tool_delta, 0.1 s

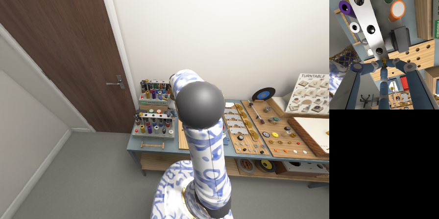R 57 549 454, 0 100 1, 79 -1 61, 10, tips 0 -12 144, 13 6 145, -12 7 145. Base. Head 3 48. Camera 1613, 0 74 67, 100 0 0

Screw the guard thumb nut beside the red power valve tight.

R500500514500499519518t500526482i464480469m535480469 B500500500
